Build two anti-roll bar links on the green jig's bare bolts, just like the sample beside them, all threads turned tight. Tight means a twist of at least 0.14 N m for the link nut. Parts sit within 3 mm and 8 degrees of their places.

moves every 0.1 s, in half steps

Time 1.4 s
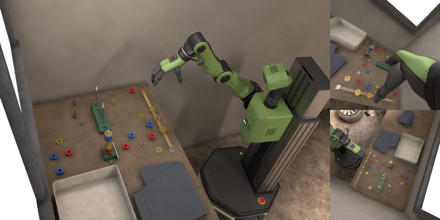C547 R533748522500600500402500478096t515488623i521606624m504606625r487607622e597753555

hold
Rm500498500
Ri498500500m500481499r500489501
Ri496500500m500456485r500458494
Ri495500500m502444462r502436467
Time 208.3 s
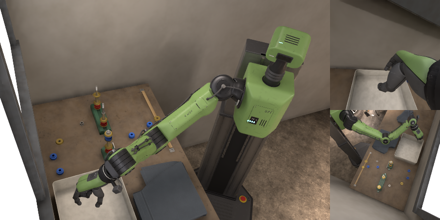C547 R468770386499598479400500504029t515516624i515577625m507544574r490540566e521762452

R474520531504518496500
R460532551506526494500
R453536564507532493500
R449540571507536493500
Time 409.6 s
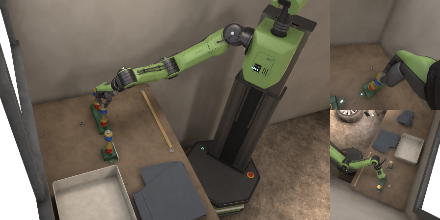C547 R463786517494599489416501553003t516534624i516560624m507544563r490544555e536760561

Rt499500500i500499500
Rt500498500i500501500
Rt501498500i500503500
R501506501t501497499i500504500
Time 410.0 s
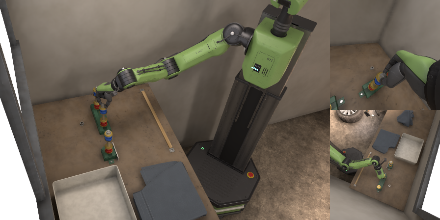C547 R463787518495599489416501554007t516531624i516563624m507544563r490544555e536760561

Rt500491499i500508500m500500502r500499503
Rt499490500i499510501m500499506r500497506
Ri499510501m499500507r500497507
Rt499498501i499502501m499500506r500498507
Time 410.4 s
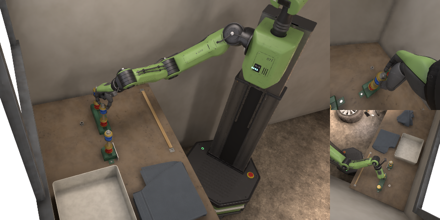C547 R463787518495599489416502554022t515522624i515573625m506544569r490540562e536760561

Rt500501500i500497500m500500506
R501496501t500502500m500500502r500500503
R500494500t500502500m500500502
R500494500m500500502
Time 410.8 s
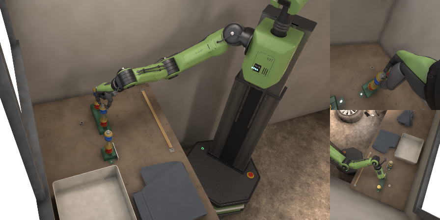C547 R463786518495599489416502554018t515524624i515570625m506544572r490540565e536760561

Rm500500502
Rr500500501
hold
hold
Rt500499500i500501500
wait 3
R500486500503498500500i500499500
R500466500504494499500
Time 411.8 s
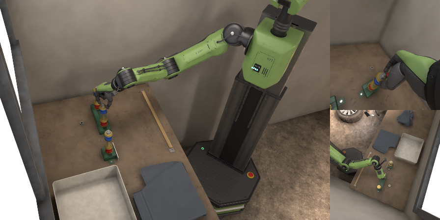C547 R463786518495599490416501554019t515523624i515571625m506544574r490540566e536760561

R500446497507488499500
R500436497510482496500
R500438497513478496500
R499444499513476496500
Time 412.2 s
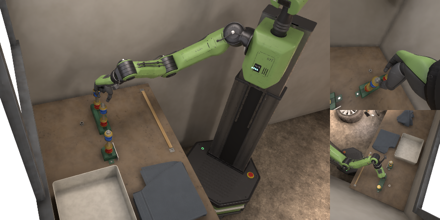C547 R463774518498600496410500544019t515523624i515570625m506544574r490540566e533755559

R499462499510482496500
R500482500
hold
hold
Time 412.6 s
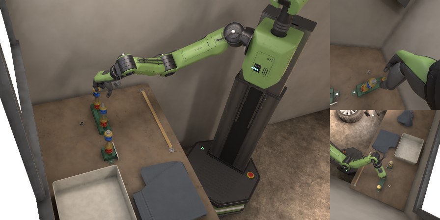C547 R463769518500600500407500536019t515523624i515570625m506544574r490540566e532753558

hold
B504500500
B514500500
B529500500
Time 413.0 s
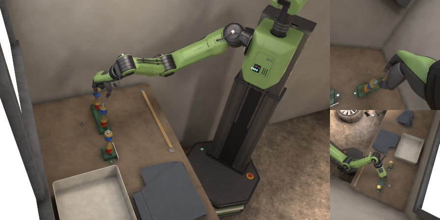C547 R461768515500600500407500536019t515523624i515570625m506544574r490540566e531753556

B544500500
B555500499
B561500499
B561500499
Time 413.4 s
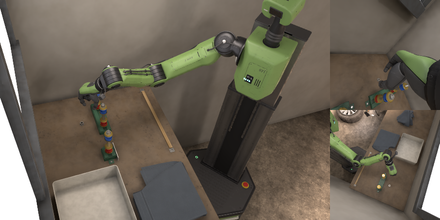C547 R449769495500600500407500536019t515523624i515570625m506544574r490540566e520753538

B556500499
R501498501 B546500499
B534500499
B519500499
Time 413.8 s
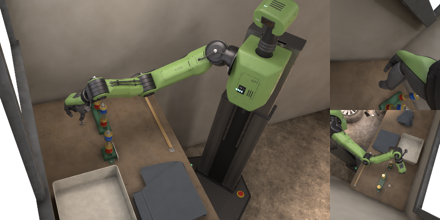C547 R439769480500600500407500537019t515523624i515570625m506544574r490540566e509753521

hold
hold
hold
hold
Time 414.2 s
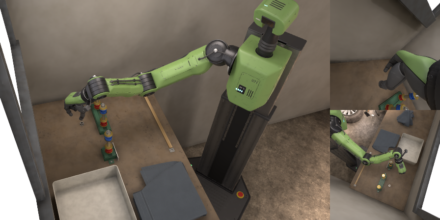C547 R440768481500600500407500537019t515523624i515570625m506544574r490540566e508753520

hold
hold
hold
R501500504500502500500
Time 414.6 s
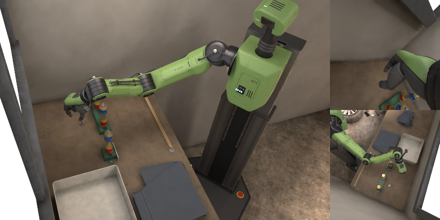C547 R439769481500600500407500537019t515523624i515570625m506544574r490540566e508753520

R499516513500508497500
R494534523501516496500
R493552535501524496500
R493564547501530496500
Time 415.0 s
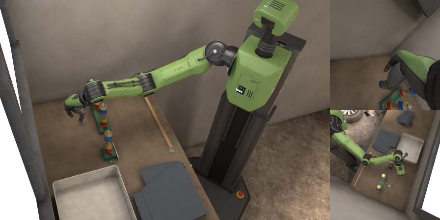C547 R438777486503600500413502548019t515523624i515570625m506544574r490540566e509754522

R493572555501534496500
R491576559501536496500
R493578561503536497500
R494580562501536499500
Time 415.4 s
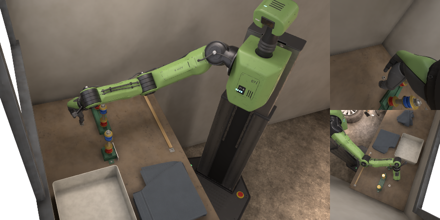C547 R437793498506600500428504569019t515523624i515570625m506544574r490540566e510756526

R496580564503534500500
R497580565501534501500
R497580565501532504500
R498580564501530507500
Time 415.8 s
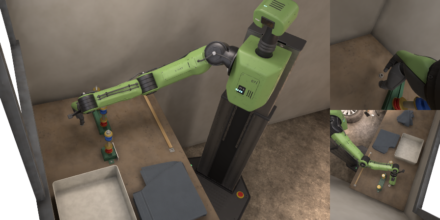C547 R435810511504600500446502584019t515523624i515570625m506544574r490540566e511758528

R498570558501524507500
R501560550500520506500
R500540534500514506500
R501526521500510503500
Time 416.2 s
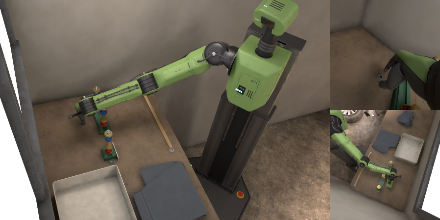C547 R435821520500600500458500591019t515523624i515570625m506544574r490540566e512760530

R501512510500504503500
hold
hold
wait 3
R500500503
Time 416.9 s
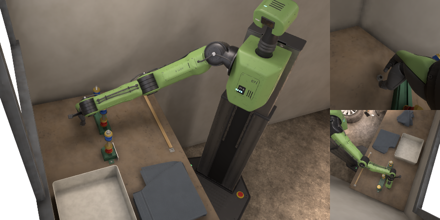C547 R435822521500600500459500591019t515523624i515570625m506544574r490540566e512760530

hold
hold
hold
R500510500500494500500
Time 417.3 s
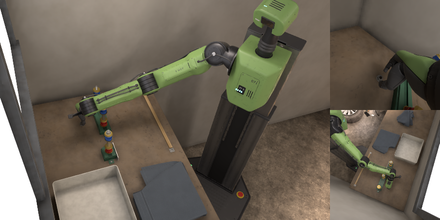C547 R435822522500600500458500591019t515523624i515570625m506544574r490540566e512760530

R499520499500488500500
R501524499500488500500
R500518497500490500500
hold
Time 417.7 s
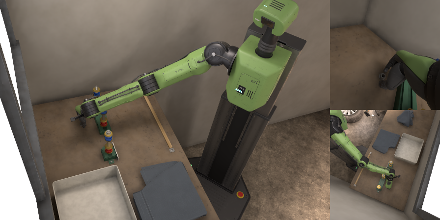C547 R435826521500600500451500587019t515523624i515570625m506544574r490540566e514762531

R500502500
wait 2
Rt500505500i500495500
hold
Rt500505500
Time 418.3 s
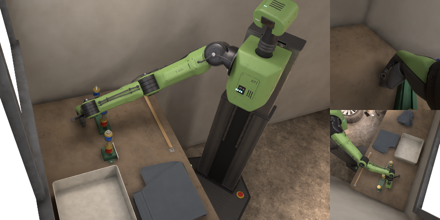C547 R435826521500600500451500587013t515527624i515566625m506544574r490540566e514762531

Rt500504500i500495500
Rt500504500i500495500
Rt500504500i500495500
Rt500504500i500495500
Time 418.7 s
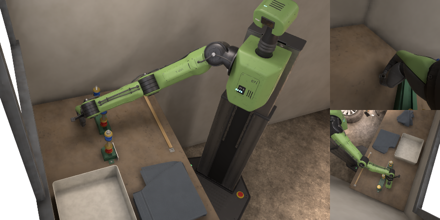C547 R435826521500600500451500587006t515531625i515562626m506544574r490540566e514762531

Rt500504500i501495500
Rt500503499i501496499r500500499
Rt500508497i501492497m500500498r500500497
Rt501512496i501489496m500500497
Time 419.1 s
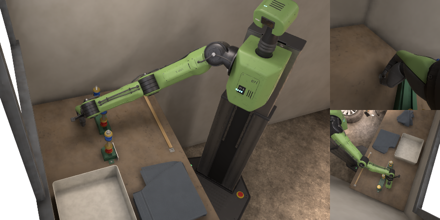C547 R435826521500600500451500587005t515532624i516560625m506544573r490540564e514762531

Rr500500497
R500498500m500500497r500500497
R500492500500504500500m500500497
R501480490m500500497r500500497
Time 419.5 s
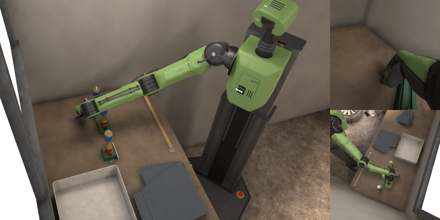C547 R435825521500600500453500588004t515533624i516560625m507544569r490540561e513761531

R500468472499498496500
R503454449499488493500m500500497r500501497
R509440432499480496500
R519434425499474499500
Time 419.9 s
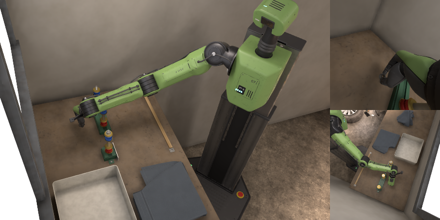C547 R436815510503600499444502583004t515533624i516560625m507544566r490541558e513761529

R524432425499470499500m500500497r500501498
R526434427500466500500
R527436428499464501500
R530438431499464501500m500501498r500501499
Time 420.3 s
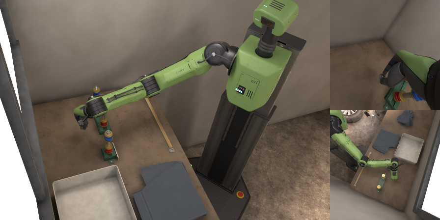C547 R442801496502600499426502567004t515533624i516560625m507544564r490542556e514763529

R531440432500464500500
R531442435500464500500
R533442436500464500500
R534442438499464501500
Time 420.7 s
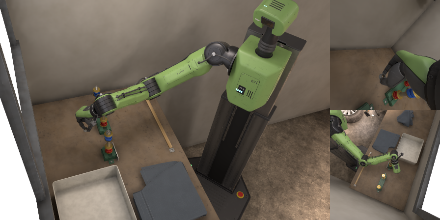C547 R449789483502600500411502546005t515533624i516560625m507545563r490543556e515764527

R534442438499464501500
R536444439500464500500
R536444439500464500500
R536446442499466501500
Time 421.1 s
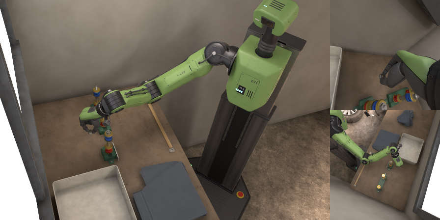C547 R456777471501600500402501521005t515533624i516560625m507545563r490543556e516764521

R533452448500468503500
R524464462499476501500
R513482482
hold
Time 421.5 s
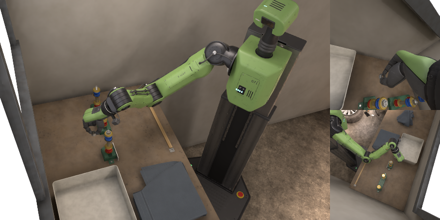C547 R460771465500600500400500508005t515533624i516560625m507545563r490543556e517764516

hold
R500500500500500500500
R500500500 B500500496
B500500486
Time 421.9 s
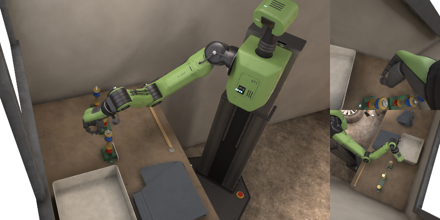C547 R460771465500600500400500509005t515533624i516560625m507545563r490543556e517764517

B500500470
R499500504 B500500454
B500500440
B500500432
